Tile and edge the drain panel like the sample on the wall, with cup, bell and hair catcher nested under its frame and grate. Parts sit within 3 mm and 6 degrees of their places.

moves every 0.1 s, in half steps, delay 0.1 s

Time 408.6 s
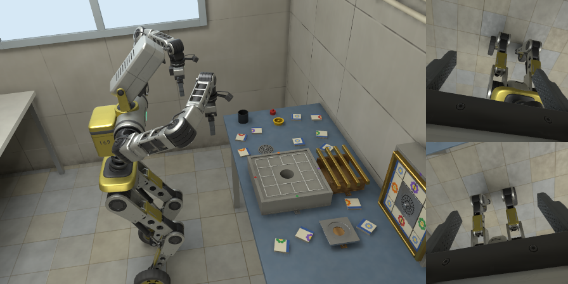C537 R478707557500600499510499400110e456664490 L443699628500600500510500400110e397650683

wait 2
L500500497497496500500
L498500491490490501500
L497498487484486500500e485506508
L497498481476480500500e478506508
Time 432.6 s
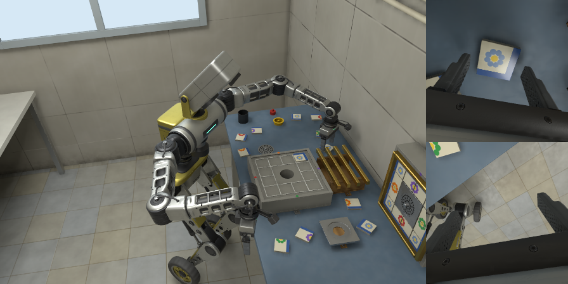C537 R508747441500600500477500403110e438707444 L620779599500600500430501429074e563710641

L500508500500500500460
L500502500500500500460
L500500500500500500460
L500498500500500500490
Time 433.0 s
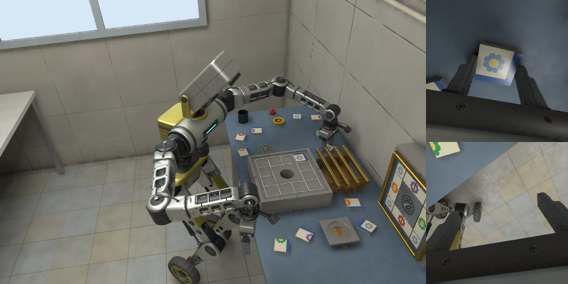C537 R508747441500600500477500403110e438707444 L620782599500600500430500429055e564711640

L500498500500500500490
L500498500500500500490
L500500500
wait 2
L499478498
L496452495500496500500
L487426485500490500500
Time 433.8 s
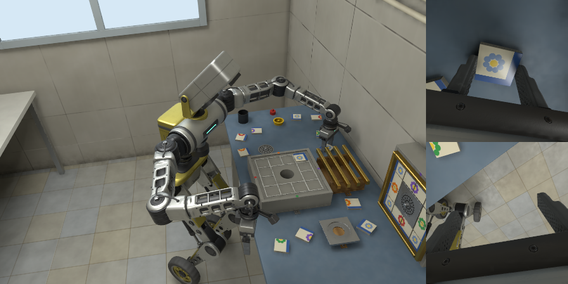C537 R509747441500600500477500403110e438707444 L620780598500600501430501429055e563710641

L475412471500484500500e495464507
L460414458500480500500
L447426445500478500500
L439442434498478501500
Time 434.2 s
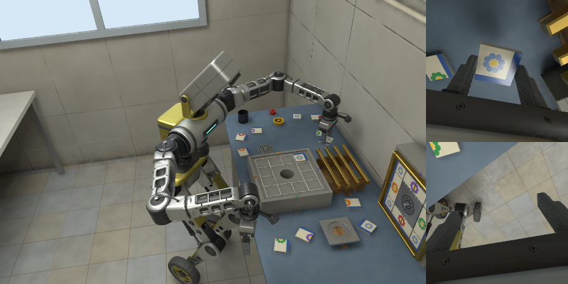C537 R508747441500600500477500403110e438707444 L615763593501600500438501421055e562704643

L434454428498478501500
L431464425500478500500e509478474
L430470423501478502500e509476468
L429478422498478501500e511480461
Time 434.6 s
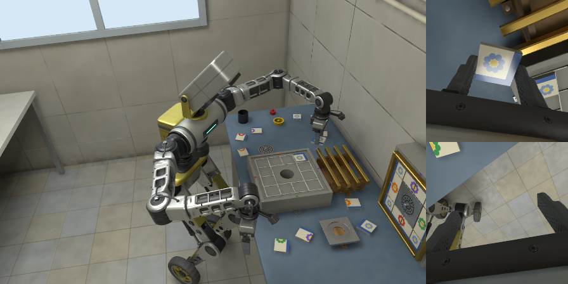C537 R509747441500600500477500403110e438707444 L600752578501600500452501412055e563700640

L427484420498478501500
L426488421498478501500
L427492420500478500500
L426496419500478500500
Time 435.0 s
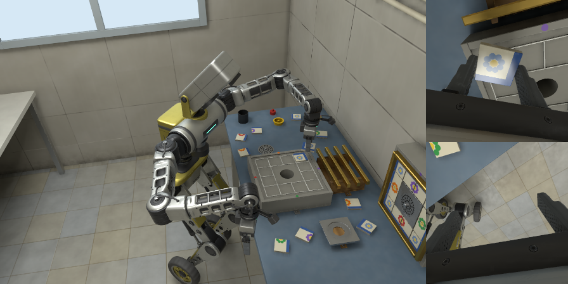C537 R508747441500600500477500403110e438707444 L584748561500600500467500405055e566696630

L426498419498478501500e507484432
L427502420498478501500e503482431
L426506421500478500500e499486423
L426510421500478500500e495490419
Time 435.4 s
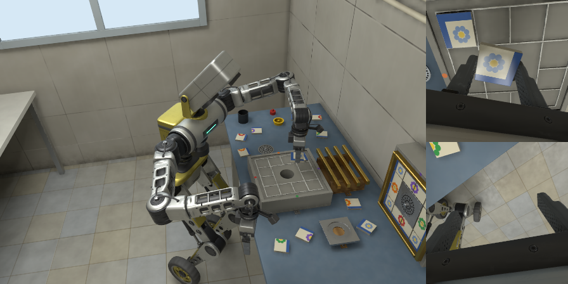C537 R508747441500600500477500403110e438707444 L566748541500600500485500401055e567692610

L427512420498478501500
L429516422498476501500
L430520423499478498500
L437524431499482498500
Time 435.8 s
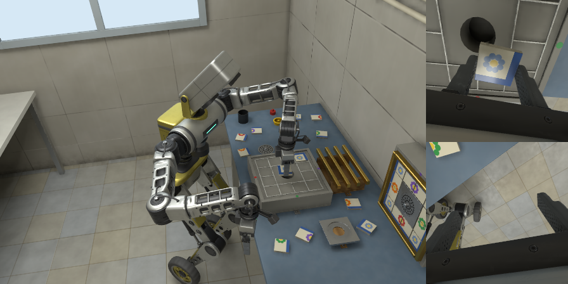C537 R509747441500600500477500403110e438707444 L550751524500600500503500400055e564692592

L447528443498486501500e479508433
L466528461498490501500e483506454
L482524479
L492512491
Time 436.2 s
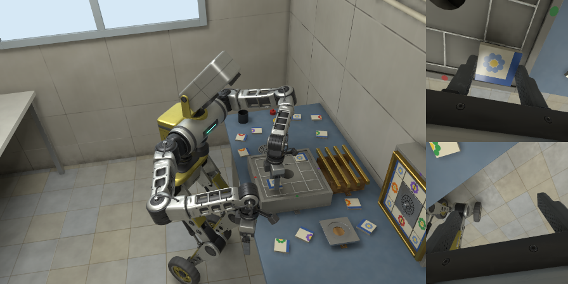C537 R508747441500600500477500403110e438706444 L540756513500600500512500401055e561693582

L499504498
hold
hold
L498508501
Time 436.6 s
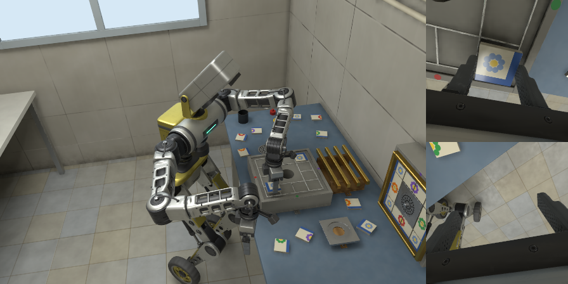C537 R508747441500600500477500403110e438707444 L539758512500600500512500401055e560694581

L497516503
L498518501
L501518502
L500514500
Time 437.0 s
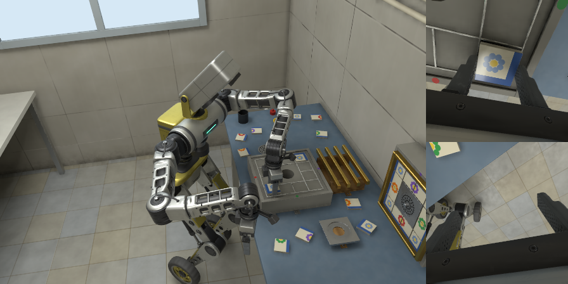C537 R508747441500600500477500403110e438707444 L539762513500600500512500401055e561696581

L500508500
L500504500
hold
hold
L500502500500502500510
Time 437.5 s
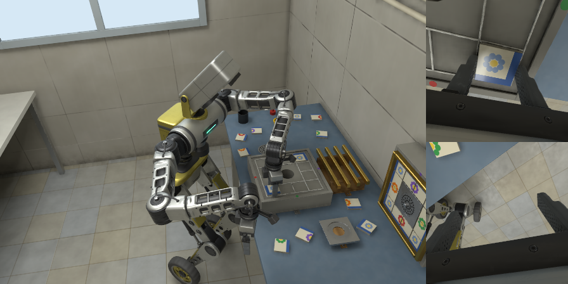C537 R508747441500600500477500403110e437706444 L539763513500600500512500401055e561696580

L500502500500502500507
hold
hold
L500490503
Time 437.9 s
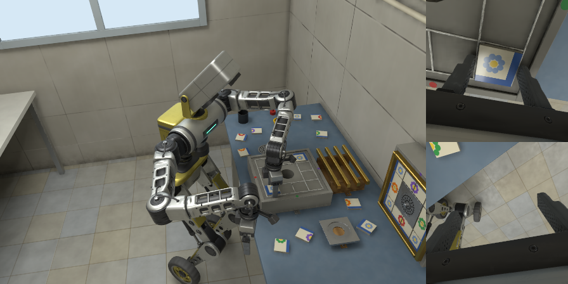C537 R508747441500600500477500403110e438707444 L539763513500600500511500401062e561697580

L502474509
L511468530500506500500
L521474564500516500500
L532482589500524500512
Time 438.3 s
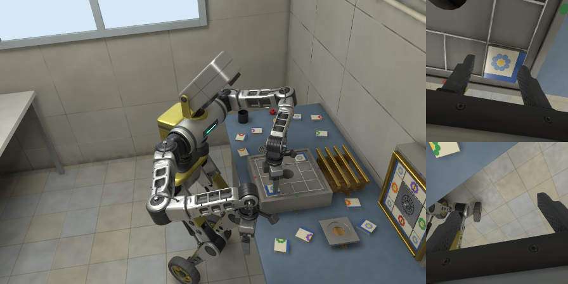C537 R508747441500600500477500403110e437707444 L541758520500600500506500400062e563694588

L534490600500532500500e523492602
L536496604500536500500e515496609
L535500607500536500500e508504613
L535504607503536500500
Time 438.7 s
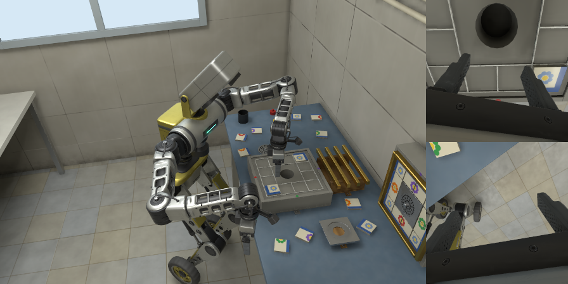C537 R508747441500600500477500403110e438707444 L548756539500600499483499401074e567693606

L537504606503536500500
L537506606502536499500
L535506607500536500500
L534506606501536502500
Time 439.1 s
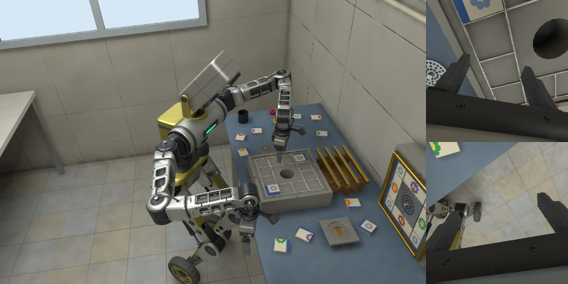C537 R508747441500600500477500403110e437706444 L556757563500600499457499410074e566697631

L536508604503536500500
L536510604502538499500
L537510606500538500500
L537510606501536502500
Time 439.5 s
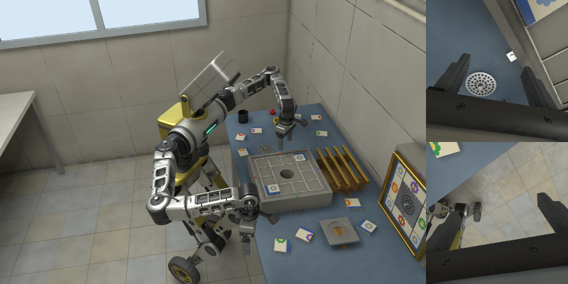C537 R508747441500600500477500403110e437706444 L565759589500600499431499427074e552705660

L537512606503536500500
L536514604502538499500
L537514606502538499500
L536514604500536500500
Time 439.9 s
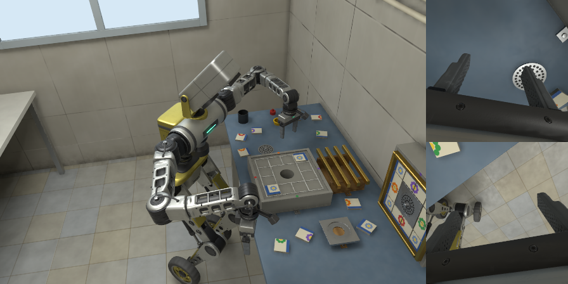C537 R508747441500600500477500403110e437706444 L572762609500600500416500446074e540709671

L536514604500536500500e441522533
L536514604502538499500e450522525
L536516604502538499500e458520518
L536518604502538499500
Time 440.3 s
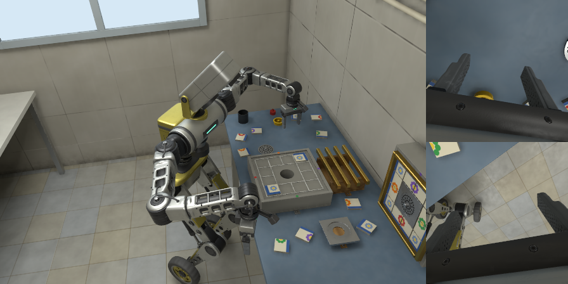C537 R509747441500600500477500403110e438707444 L582765635500600499404500474074e525714680

L536520604500538500500
L536522604500536500500
L536524602502536499500
L533526596502534499500
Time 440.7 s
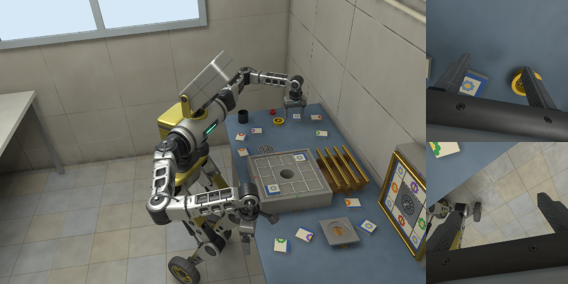C537 R508747441500600500477500403110e437706444 L589770658500600499400500501074e522715682

L531530587502530499500e510500496
L525530565502520499500e512504495
L516526539502510499500
L510518518
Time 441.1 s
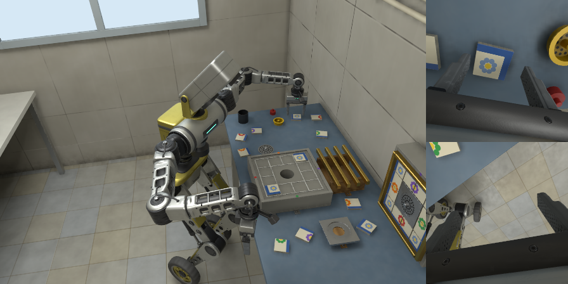C537 R508747441500600500477500403110e438707444 L595777672500600500401500516074e523715681

hold
hold
hold
L503506500
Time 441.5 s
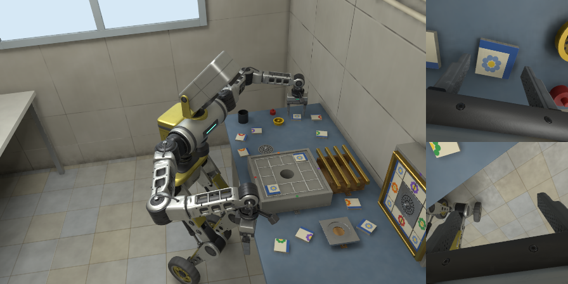C537 R508747441500600500477500403110e438707444 L595778673500600500401500516074e524715681

L504514499
L504518499
L503518497
L502514499
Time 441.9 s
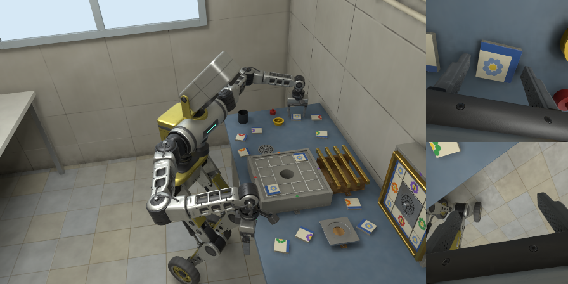C537 R508747441500600500477500403110e438707444 L596781673500600500401500516074e525714680

L500508500500500500460
L500502500500500500460
L500498500500500500460
L500498500500500500490
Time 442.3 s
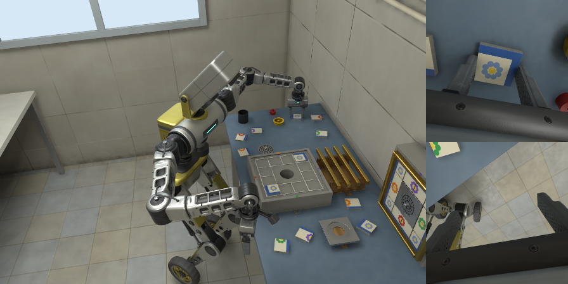C537 R508747441500600500477500403110e438707444 L596782673500600500401500516055e525714680

L500498500500500500490
L500498500500500500490
hold
hold
L500500500
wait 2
L499480493500498500500
L497460479500494500500
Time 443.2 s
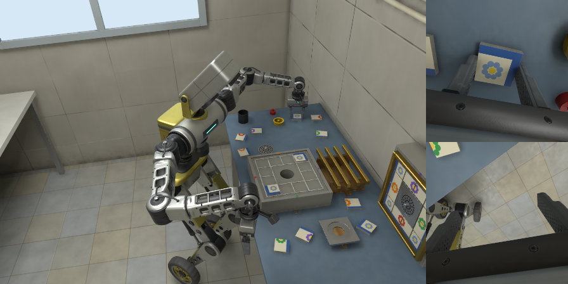C537 R509747441500600500477500403110e438707444 L596780672500600500401500516055e525714680

R500500500 L496452447500484500500
L494454417500472500500
L494460402500466500500
L491466396498464501500
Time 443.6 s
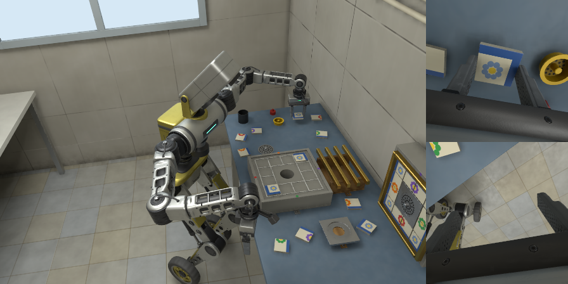C537 R509747441500600500477500403110e438707444 L595771659500600500400500501055e525714680

L493472395498462501500
L494474393500460500500
L493476392500460500500
L491478393498460501500
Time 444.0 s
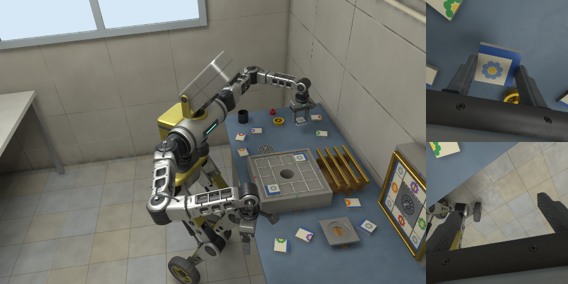C537 R509747441500600500477500403110e438707444 L593765633500600501405500469055e534711675

L491480393498460501500
L491482393500462500500
L493482392499462498500e554476453
L493484392499460498500e553470445
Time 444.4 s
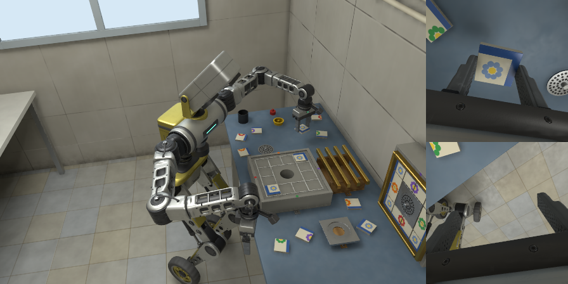C537 R509747441500600500477500403110e438707444 L591761613500600501416500446055e543709669

L493484392500460500500
L494484393500460500500
L491486393497462500500
L491488393497462500500
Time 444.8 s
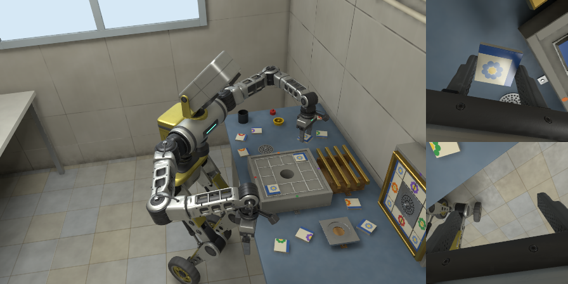C537 R509747441500600500477500403110e438706444 L589757586500600500438500422055e558702651

L493490392500460500500
L492490390500460500500e536476407
L492490390500462500500e529478406
L493490392499462498500e522484406
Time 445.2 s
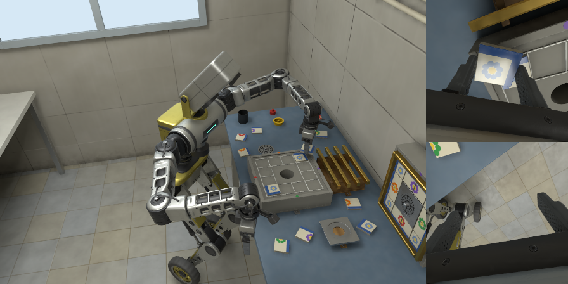C537 R509747441500600500477500403110e438707444 L587756565500600501460500408055e564698636

L493494392499462498500e515486402
L493496392499462498500
L492498390500460500500
L491500393500462500500
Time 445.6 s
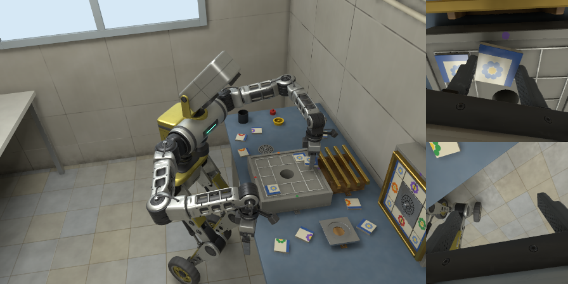C537 R509747441500600500477500403110e438706444 L585754538500600501492501400055e568695608

L494504402499468498500
L494510415499474498500
L495514440499486498500
L498516464499494498500
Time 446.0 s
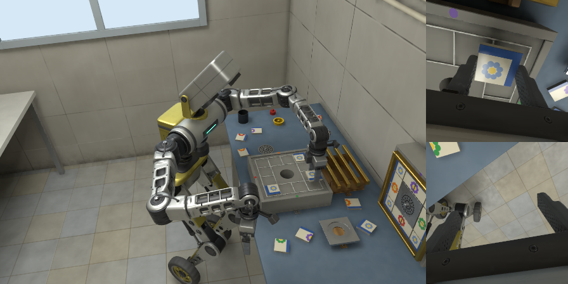C537 R509747441500600500477500403110e438706444 L583756520500600501511501401055e564698589

L501510486
hold
hold
hold
hold
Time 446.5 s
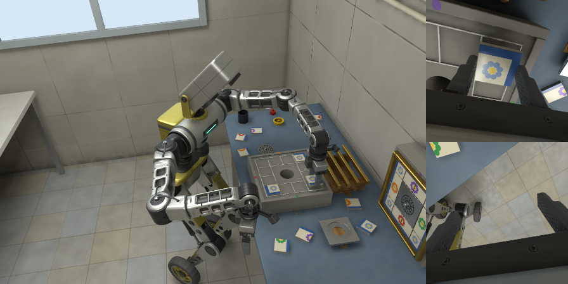C537 R509747441500600500477500403110e438706444 L583758518500600500512500401055e564699587

hold
L502510499
L500522497500502500500e499504496
L499524498
L500518500
L501514502
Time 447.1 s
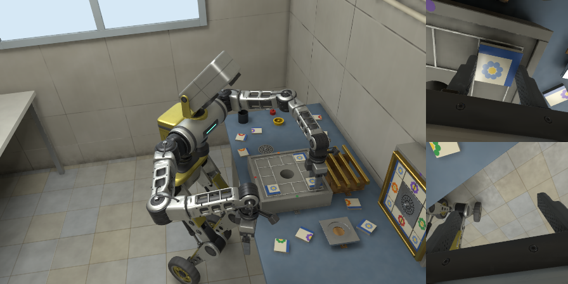C537 R509747441500600500477500403110e438707444 L583761517500600500511500401055e564700587

L501508502
L500502500
hold
hold
L500500500500500500510
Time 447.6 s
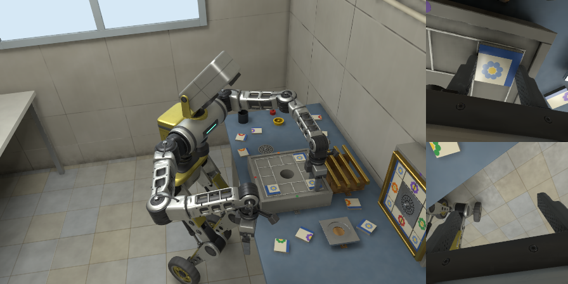C537 R509747441500600500477500403110e438707444 L583763518500600500511500401055e564701587

L500500500500500500507
hold
hold
L501494502
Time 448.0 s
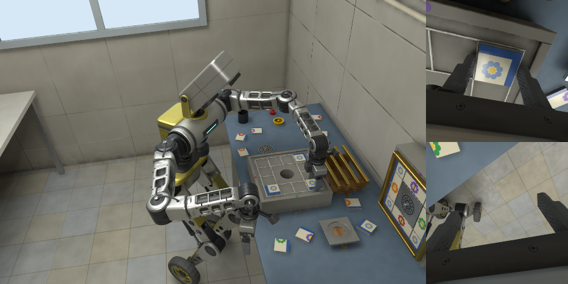C537 R509747441500600500477500403110e438707444 L583763518500600500511500401062e564701587

L502480509
L511470530500502500500
L521474564500504500500
L530484588498506501512
